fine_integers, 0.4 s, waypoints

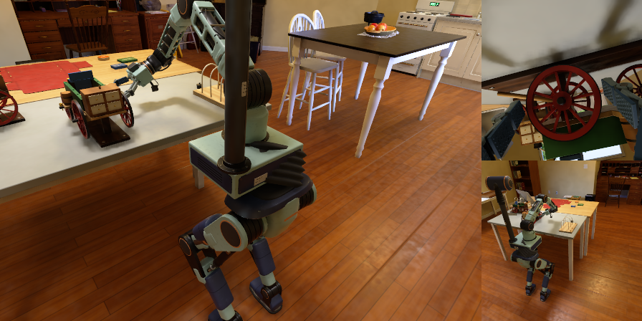R 614 207 888, 1 88 -47, -100 0 -1, 115. Base. Camera -563 545 1320, 63 -56 -54, -65 -76 3
61370,20718,88819,-15560,15553,9273,11476,0,0,0

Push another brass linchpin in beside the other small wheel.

60846,8374,92308,-14543,19170,9064,11474,1,3,0
